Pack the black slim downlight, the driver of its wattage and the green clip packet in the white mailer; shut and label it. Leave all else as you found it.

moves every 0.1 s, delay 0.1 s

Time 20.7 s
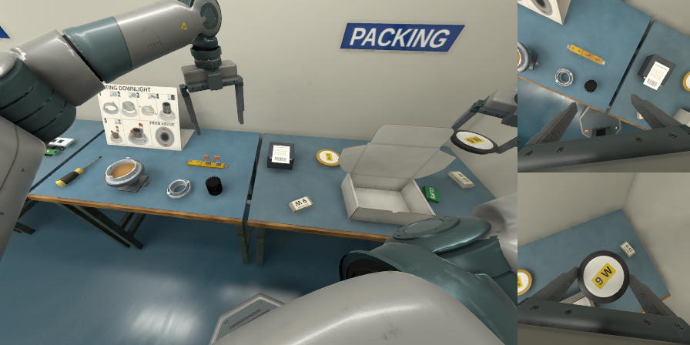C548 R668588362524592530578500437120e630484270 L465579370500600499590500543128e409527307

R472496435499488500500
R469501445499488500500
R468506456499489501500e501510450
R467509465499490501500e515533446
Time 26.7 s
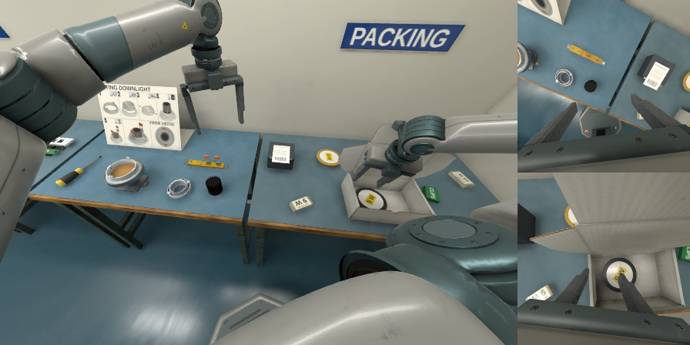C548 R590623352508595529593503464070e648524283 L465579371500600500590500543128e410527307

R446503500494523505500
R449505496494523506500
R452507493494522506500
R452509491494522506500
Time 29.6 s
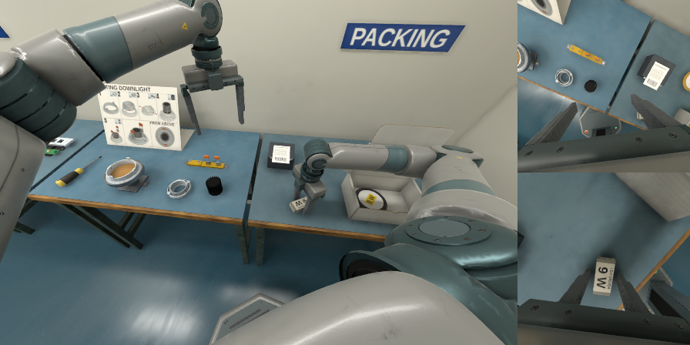C548 R536651343500600500537500407047e620582331 L465579370500600500590500543128e410527307

hold
hold
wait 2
R500491499
R501481499
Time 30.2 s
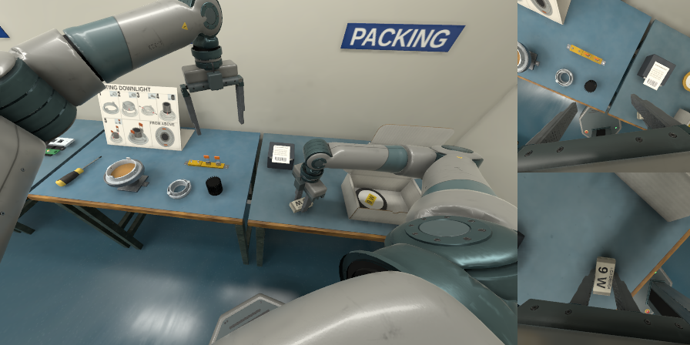C548 R536651343500600499537499407040e620582331 L465579370500600500590500543128e410527307

R507468499501498500500
R516459500500495500500
R532459501500490500500
R546464501500485500500
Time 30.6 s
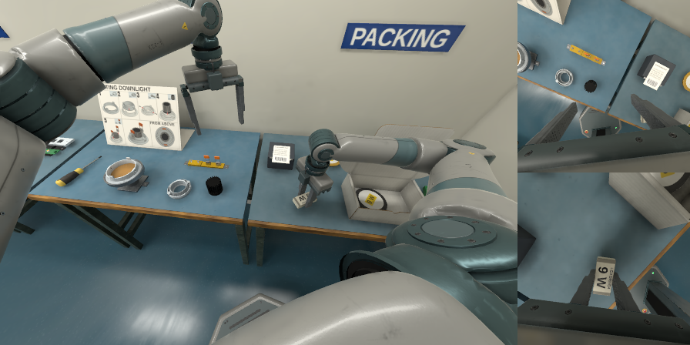C548 R540641344500600500540500409040e622578330 L465579370500600500590500543128e410527307

R556470502500481500500
R560472502500479499500
R561473501500479499500
R562474499500479499500
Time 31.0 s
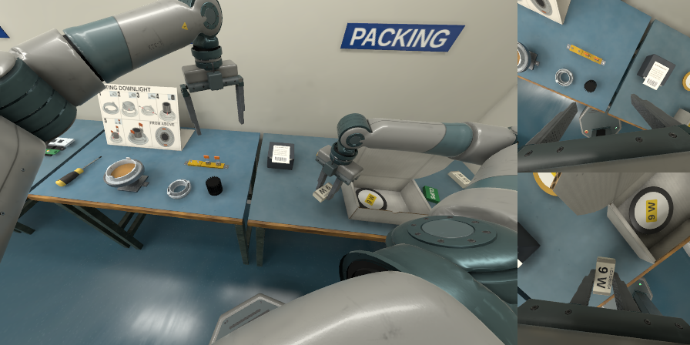C548 R557631345500600500559500419040e635560318 L465579370500600500590500543128e410527307

R564477497500478500500e527435441
R566479494500478500500e521438438
R567482492500478500500e515444439
R568485490500478499500e510450441
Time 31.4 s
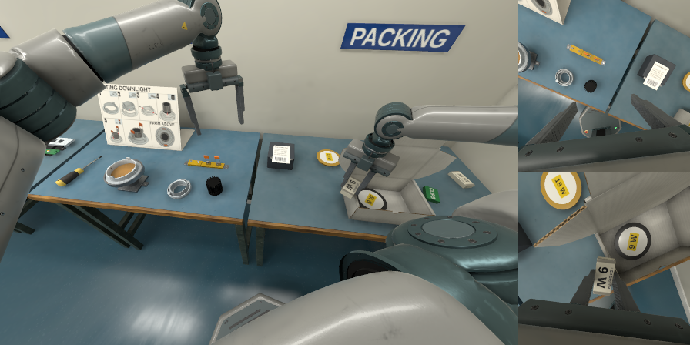C548 R579624344500600500577500436040e645538299 L465579370500600500590500543128e410527307

R567490490500477499500e506459447
R567495489500477499500
R567502489500478499500
R566506489500478499500
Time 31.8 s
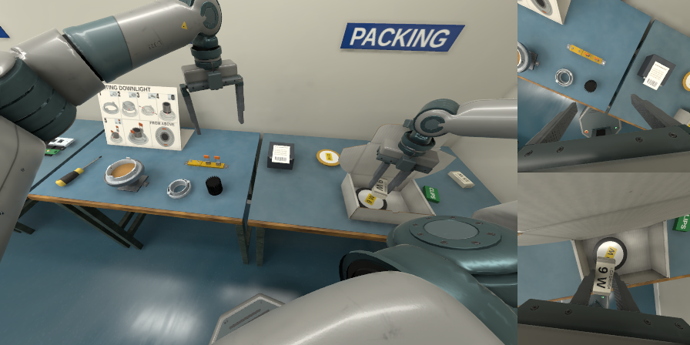C548 R601621342500600500591500458040e648522280 L465578370500600500590500543128e410527307

R563509489500479499500
R558509490500481500500
R547508491500485499500e502500482
R535505493500489499500e502502488
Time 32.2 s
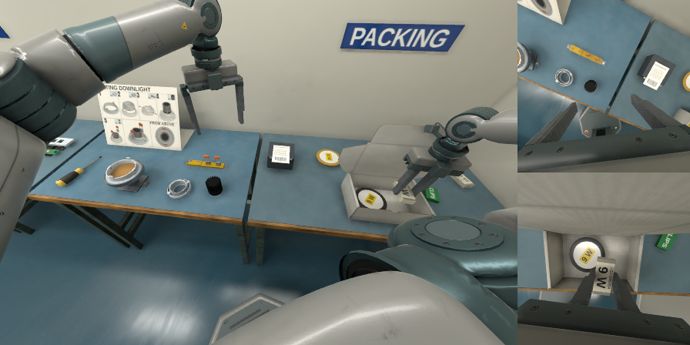C548 R621624339500600499598500479040e648516269 L465578370500600500590500543128e409527307

R520502495e501502494
R510501497e500500500
R503500498500499500500
R500499499
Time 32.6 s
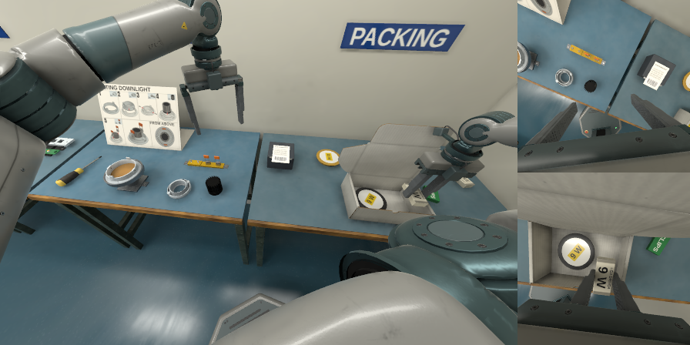C548 R628626337501600500599499486040e648516266 L465578371500600500590500543128e409527307

hold
hold
R500508499501499500500
R500519499
R500533499
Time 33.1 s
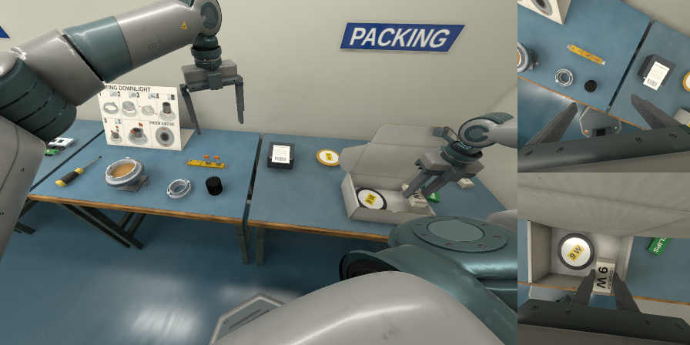C548 R628627337500600500599500487040e648516266 L465578370500600500590500543128e409527307

R500541499
R500542500
R500540499
R499534499501500500500
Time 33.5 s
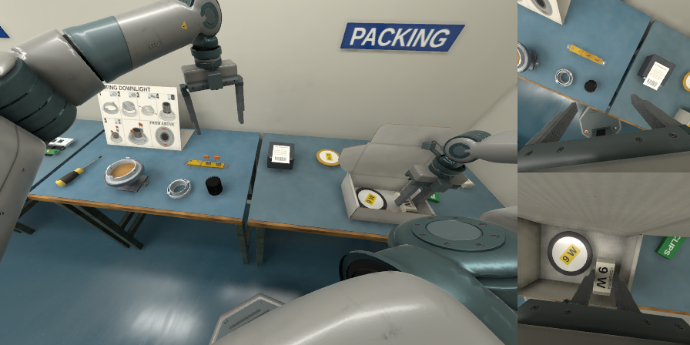C548 R629640338500600500599500488040e649521271 L465578370500600500590500543128e409527307

R499528498e502516514
R499518499
hold
hold
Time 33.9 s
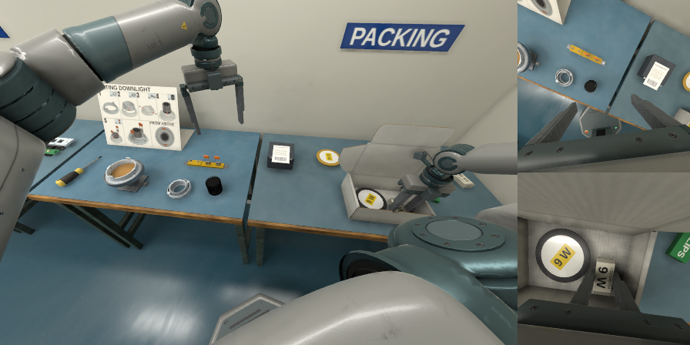C548 R628649338500600501599500488040e649525276 L465578370500600500590500543128e409527307

R500499499500500500510
hold
hold
R499498499
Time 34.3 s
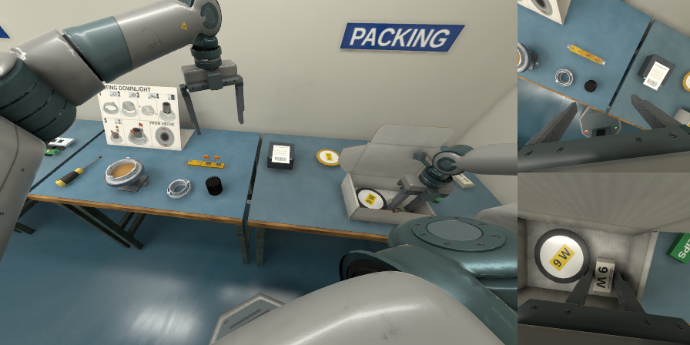C548 R628650338500600501599500488050e650526276 L465578370500600500590500543128e409527307

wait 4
R500491498
R500481498
R500465498
R500451499500500500540
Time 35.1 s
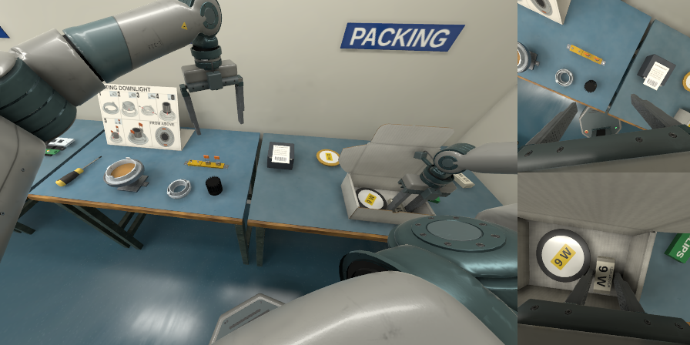C548 R628648338500600500599500488050e649525275 L465579370500600500590500543128e409527307

R502441499500499500540
R505439500501497501529e497483473
R513454503503491502500e499491475
R521474506505485503500e501501480
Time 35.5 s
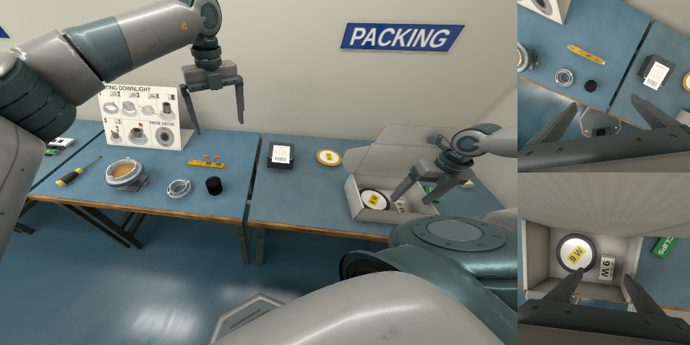C548 R629631338500600501599500489096e649518267 L465578370500600500590500543128e409527307

R527491509506480503500e503508486
R529499509506478503500e504512489
R528501510507478503500e505516491
R528502509507478503500
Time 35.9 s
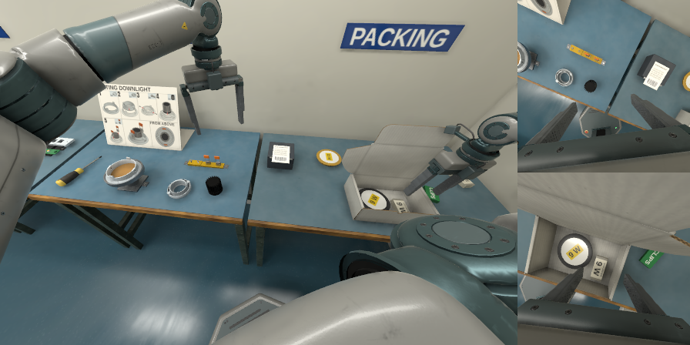C548 R637624341496600506600504508096e649519261 L465578371500600500590500543128e410527307

R527501509507478503500
R527502509507477503500
R528502510507477503500
R530503510507477503500
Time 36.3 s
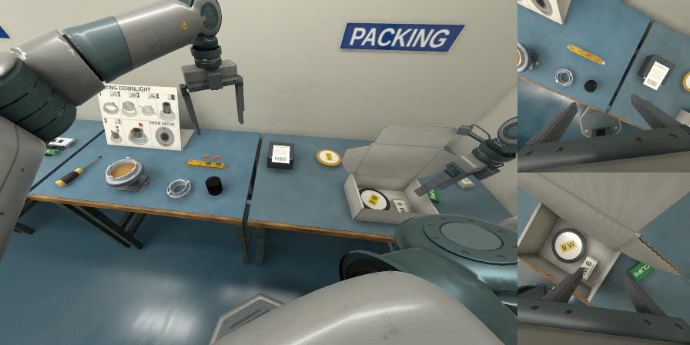C548 R646625344489599512594506534096e651524258 L465578371500600500590500543128e409527307

R531504511507477503500
R531505511508478503500
R529506511508478503500
R527506512508478503500
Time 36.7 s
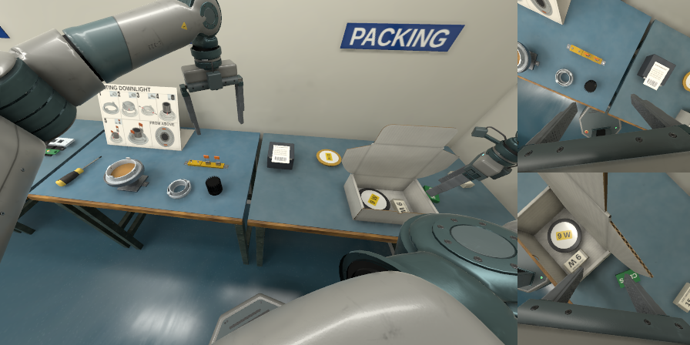C548 R656627348481597516582507557096e652533258 L465578371500600500590500543128e409527307

R525507512507477502500
R524507512507477502500
R524508512507478502500
R524507512506480502500
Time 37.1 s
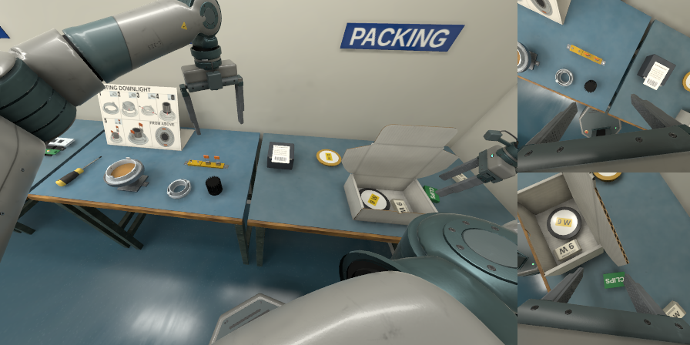C548 R665630352473595518564504577096e653541264 L464578371500600500590500543128e409527307

R519506510505484502500
R514503507504488501500
hold
hold
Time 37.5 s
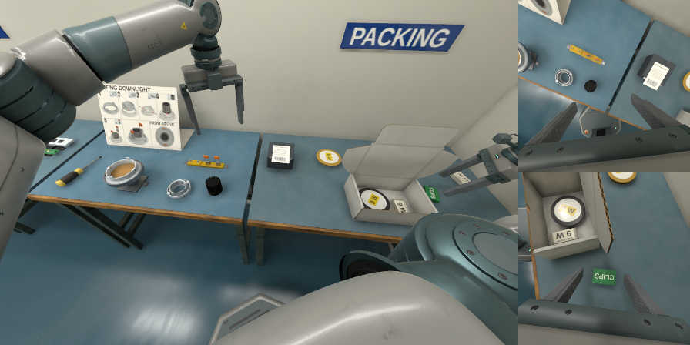C548 R672632356467593517547501588096e653547272 L464578370500600500590500543128e409527307

hold
hold
hold
B499499500
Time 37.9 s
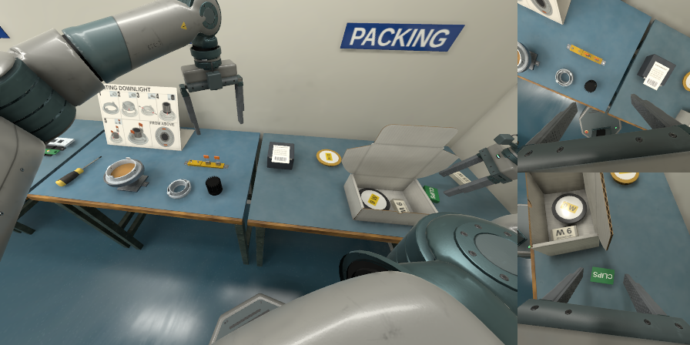C548 R673632356467593517545500589096e653548273 L464578370500600500590500543128e409527307

B494494503
R500499499 B487486508
B483483510
B487487507
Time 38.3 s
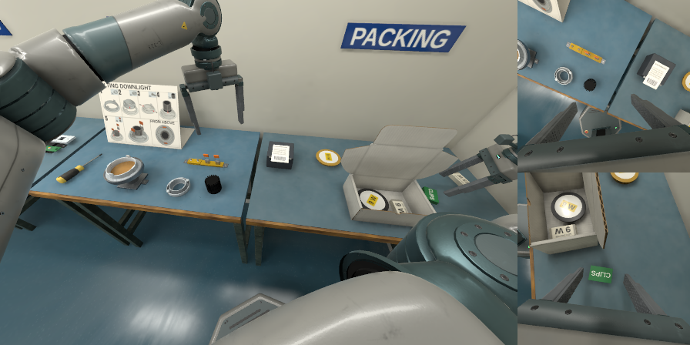C548 R674632356467593517545499589096e653548273 L465579370500600499590500543128e410527308

hold
hold
hold
hold
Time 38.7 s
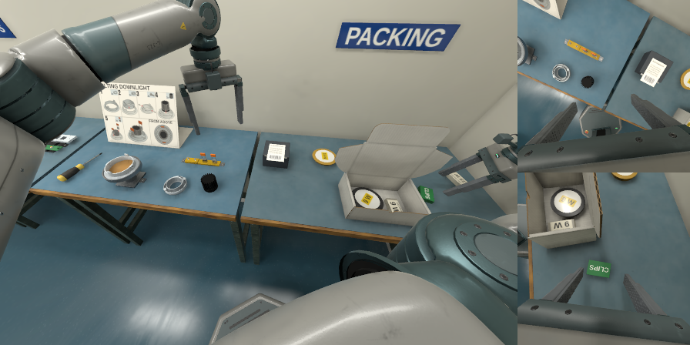C548 R672632357467593517545499589096e652548273 L464579371500600500590500543128e409527307

hold
hold
hold
hold
